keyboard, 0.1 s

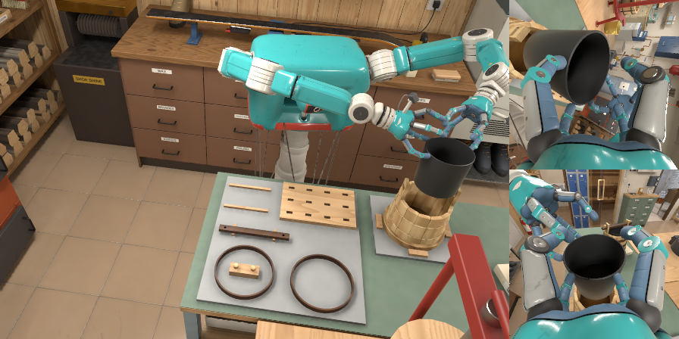R 530 682 882, 94 19 -28, -34 68 -65, 95, tips 0 -54 123, 54 0 123, 0 55 123, -56 0 123. L 609 691 899, -58 54 -61, 24 -61 -76, 96, tips 0 55 123, 55 0 123, 0 -54 123, -56 0 123. Base. Camera 1060, 3 69 73, 100 -5 0

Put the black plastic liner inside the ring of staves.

R> f9 x16 L> f9 k1 j1 x1
